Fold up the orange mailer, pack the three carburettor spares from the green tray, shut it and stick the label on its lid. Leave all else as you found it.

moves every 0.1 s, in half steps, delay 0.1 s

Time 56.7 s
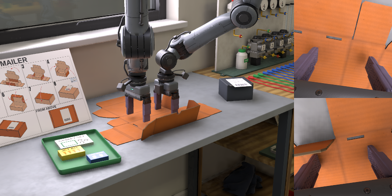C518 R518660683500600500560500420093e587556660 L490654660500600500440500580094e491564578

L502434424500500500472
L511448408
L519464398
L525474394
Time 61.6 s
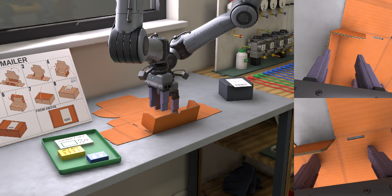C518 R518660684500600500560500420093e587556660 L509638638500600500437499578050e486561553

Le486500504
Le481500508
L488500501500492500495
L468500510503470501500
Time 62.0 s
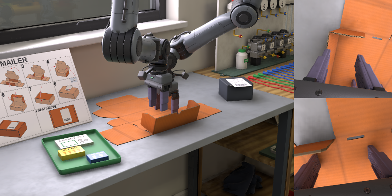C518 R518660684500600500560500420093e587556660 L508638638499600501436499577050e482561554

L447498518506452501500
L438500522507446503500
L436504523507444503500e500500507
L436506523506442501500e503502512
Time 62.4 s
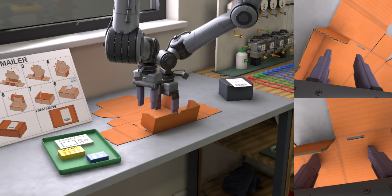C518 R518660684500600500560500420093e587556660 L497638643498600504413496550045e483561554

L441510523503444498500
L446516520502444496500
L449522517501442494500
L451526516498442494500
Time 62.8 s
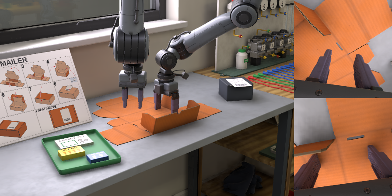C518 R518660684500600500560500420093e587556660 L484641649498600506400497508045e487562557

L452528515497444492500
L452528515499444491500
L455530516499444491500
L457532515497446492500
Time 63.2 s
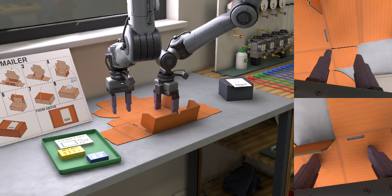C518 R518660683500600500560500420093e587556660 L474647653503600504407504464045e495563566

L465538509498456494500
L481544503501474497500
L494540499500490500500
L498522497
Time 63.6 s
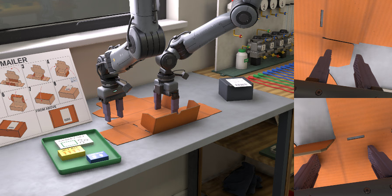C518 R518660683500600500560500420093e587556660 L468656656506600505420507440045e498564577

L499506496
hold
hold
L501512497
L503520498
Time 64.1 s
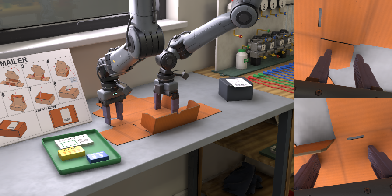C518 R518660683500600500560500420093e587556660 L467657656505600505420507440045e497564578

L507514500
L509504503
L512502507
L512502507
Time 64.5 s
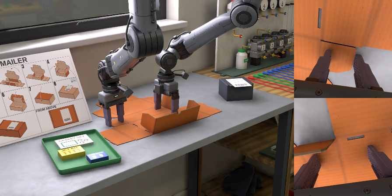C518 R518660683500600500560500420093e587556660 L468660657505600504420507440045e497563580

R508520487 L513496506
L513488506
L514480507
L516474509
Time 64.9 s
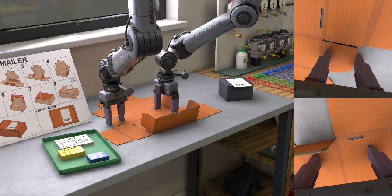C518 R518660683500600500560500420093e587556660 L469659657504600504420505440047e497563579

L523466513
L531458520501502497500
L541458528500502500500
L551464536500502500500
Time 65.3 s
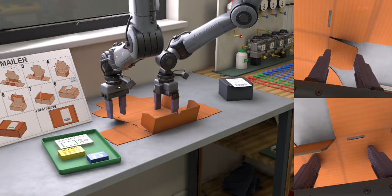C518 R518660684500600500560500420093e587556660 L471651658504600503420504440047e497564577

L558476540500502500500
L562494543500502500486
L557518539
L547538531
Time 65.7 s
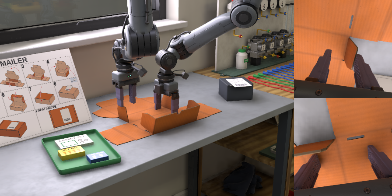C518 R518660684500600500560500420093e587556660 L481643666500600500420500440045e495563581

L532556519
L516566509
L512552504502500499500
L504532499
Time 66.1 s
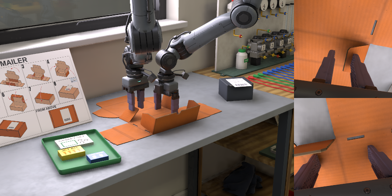C518 R518660684500600500560500420093e587556660 L489652672501600500420501440033e498562589

L494500492
L489466488
L474454476
L462456465
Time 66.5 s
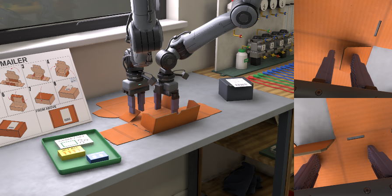C518 R518660684500600500560500420093e587556660 L488652672501600501420502440033e498562589

L456466462
L460474469497500499500
L468474485491500497500
L475470502482500491507
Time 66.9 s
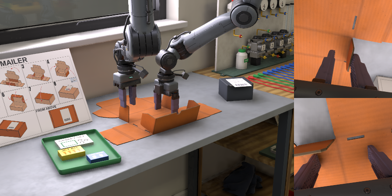C518 R518660684500600500560500420093e587556660 L480644666501600501420502440033e495564580

L473480513471500481500
L471494517461500471500
L472500519459500467500
L477498516464500471500
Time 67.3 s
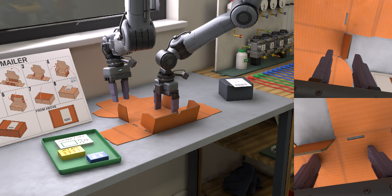C518 R518660684500600500560500420093e587556660 L474640667512598484420500440040e491561596

L487498506479500483500
L499500498
hold
hold
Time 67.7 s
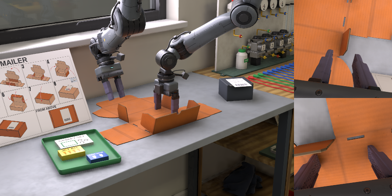C518 R518660684500600500560500420093e587556660 L470640671528589464420501440040e485554613

hold
hold
L499502496
L498502494
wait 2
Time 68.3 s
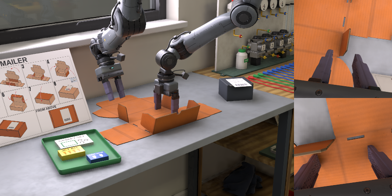C518 R518660684500600500560500420093e587556660 L470640671528589464420500440040e485554613

L501502497
hold
L503510493498500501496
L507528486
L510540479
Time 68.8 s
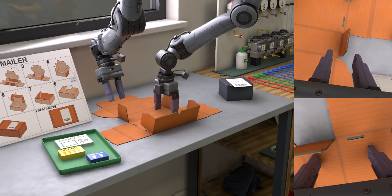C518 R518660684500600500560500420093e587556660 L471642670527589464420500440040e484554613

L510544476
R507508488 L509534482502502499462
R506486491 L507516493
R510458486 L507504500500500500500
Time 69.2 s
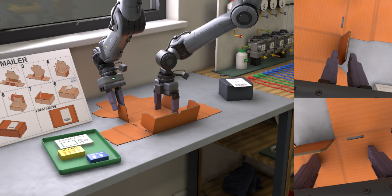C518 R519659683500600500560500420094e587556660 L473649666527589464420500440015e484554613

R517430482 L506500506
R531422467 L505500504
R540424456 L507500503
R549438451 L506498501506500506500
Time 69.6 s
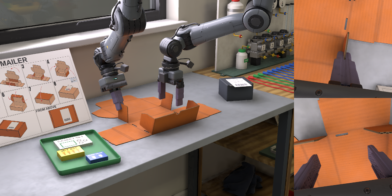C518 R524644677500600500560500420094e598559655 L474649667527589464420500440002e485554614

R555464446 L506494494517500515500
R558486439 L509490484526500521500
R554498440 L512488482534500525500
R543510452 L513488484536500529500
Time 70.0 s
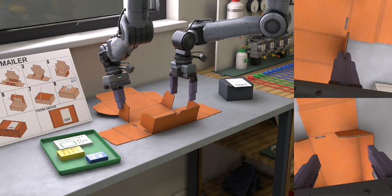C518 R535637665500600500560500420094e610562643 L475647665517596477420500440002e490559601

R524532472 L515490483539500529500
R507546496 L514492481539500529500
R492538513 L515494480539500529500
R482524524 L515496480539500529500
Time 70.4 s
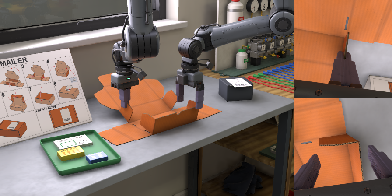C518 R539644660500600500560500420094e617560645 L478645662496600505420500440002e495564576

R475510531 L515498480539500529500
R473502532 L515500480539502529500
R485500520 L517504479537502530500
R496500505 L517506479537500530500
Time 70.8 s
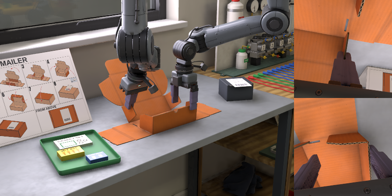C518 R534646666500600500560500420094e612560649 L482644657475591534420501440002e490562558

L516508477537500530500
R500500500 L516510477537502530500
L514512478536502529500e518498495
L513514479536500529500e527502511
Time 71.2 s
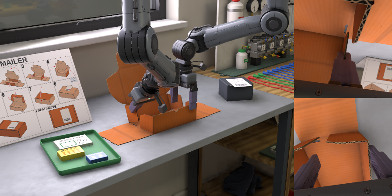C518 R534646667500600500560500420094e611560649 L486645652457570557420501440002e492561551

L512516482534500530500e539506527
R503496498 L512514485529500526500e544506538
R511482491 L507508493516500513500
R517468489500502500496
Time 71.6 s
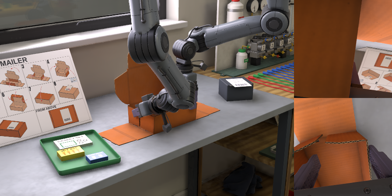C518 R534645666500600500560500420094e611561649 L488647650447545571420500440002e499561555

R520456494500506500500 L503508493502500503500
R522450507499514503460
R528462524500534507460
R536480536501550509460
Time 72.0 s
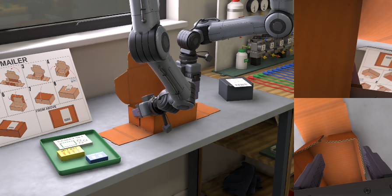C518 R538636667498600500553501415069e614562641 L488647650446545571420500440002e500561556

R539490544502558511460
R537492548502560511460
R538492549501562512467
R538494549499562513500
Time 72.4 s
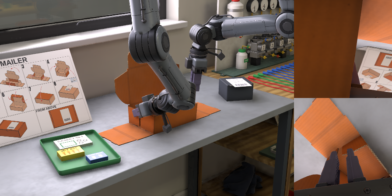C518 R546633677490599504511505401011e623561635 L488647650446545572420500440002e500561556

R539498551499560513500
R536502553497560514500
R535506556496560515500
R536512558491558516500
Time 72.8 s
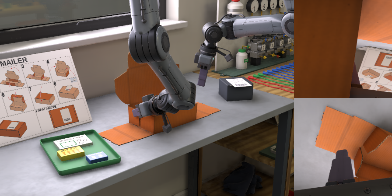C518 R554633689483598508464502407000e626560629 L488647650446545572420500440002e500561556

R537516562490558517500
R535518563488556518500
R532516555490548517500
R523512542492536513500
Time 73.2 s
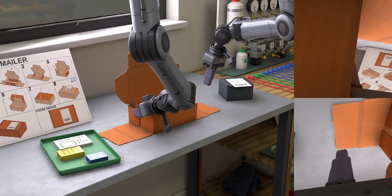C518 R562636702473596510429487431000e621562627 L488647650446545572420500440002e500561556

R513508520496520505500
hold
R503500498500500500500
hold
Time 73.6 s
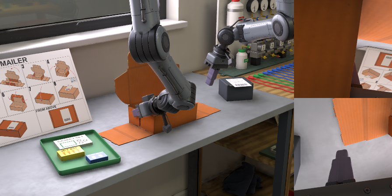C518 R564638706471595511421483441000e618562628 L488647650446545572420500440002e500561556

R502500499
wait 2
R501500497
R499502498
hold
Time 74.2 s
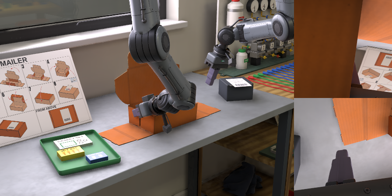C518 R564637707471595511421482441000e618562628 L488647650446545572420500440002e500561556

R502500499
hold
hold
R501502497 L500508493505500497500
R497502499500498500500 L498508489512500489500
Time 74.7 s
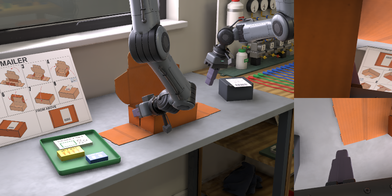C518 R564638707471595511421482441000e618562628 L488647650446545572420500440002e500561556

R493502500 L494508487518500483500
R491502501500498500500 L493508486520500479500
R493504500500498500500 L493508486520500479500
R493502500500498500500 L494506487517500482500
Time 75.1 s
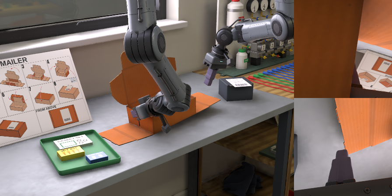C518 R562638707470595510422482440000e617562629 L486647648452544576421516441002e496561552

R491500497 L496506491511500488500
R486498490500498500500 L498504494507500496500
R483492485
R483484485
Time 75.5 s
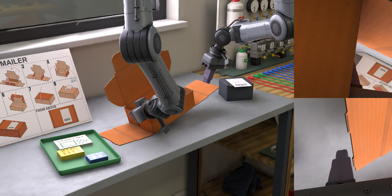C518 R560638706470595510423482439000e616563629 L485647647456542580423529443002e494560549

R484474484
R482466481499500498540 L502504499499500503500
R477476477499500498540 L507504503493500512500
R472496473498498501540 L512504507484500523500
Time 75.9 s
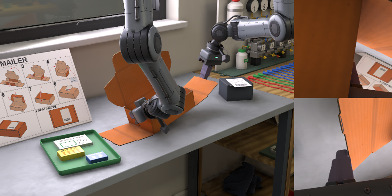C518 R557632704471595511423483439000e614563626 L485647647456542579423528442002e494560549

R471514471498498501540 L513504508480500528500
R472522473500500500540 L513508508479500526500
R469506472500500500536 L509508506486500519500
R466480467
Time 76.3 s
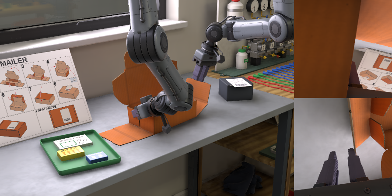C518 R550633699471595510423483439030e615563624 L488647649448544573420504440002e499561554

R453474459
R441484448
R436502447506502506500
R442524452513504513500
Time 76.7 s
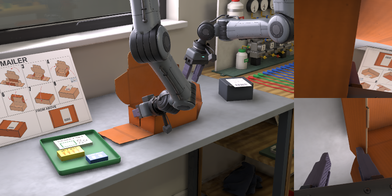C518 R540629690471595510423483439051e613563620 L488647649447544572420501440002e500561555

R460542462521504517500
R472554473526506521489
R487560485524504518500
R498560494517502510482
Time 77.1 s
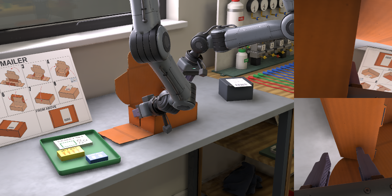C518 R529636682460588525423482439052e624561623 L488647649447544572420501440002e500561555

R504558499513502501500
R506558501512500492500
R508554504511500488500
R508550504512500485500
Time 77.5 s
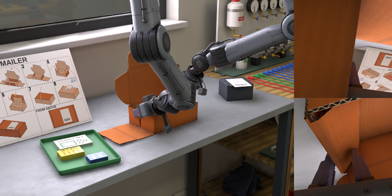C518 R528648681458584535422487438034e622561623 L488647649447544572420501440002e500561555

R507534503509500489500
R504516502
hold
hold
